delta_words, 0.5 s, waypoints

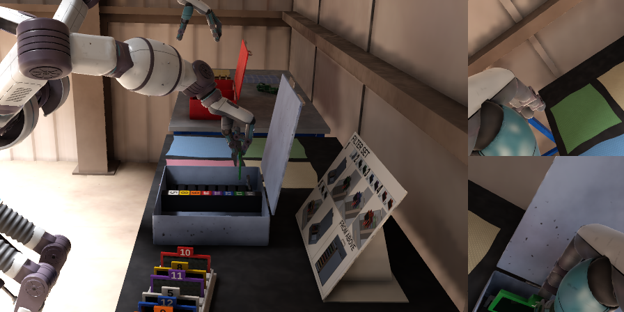R 31 514 1497, 7 100 1, 99 -6 -11, 0, tips 22 48 153, 25 68 155, 9 56 78. L -129 254 2050, 0 100 0, -100 0 -3, 119, tips 21 13 152, 30 -130 154, 6 -130 154. Base. Camera 1535, 1 34 94, 100 -3 0

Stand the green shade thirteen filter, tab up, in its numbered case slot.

R right 1 down 35 away 2 tipaway 0t503517494i503483493m500500501 L right 0 tipaway 0 B500500500
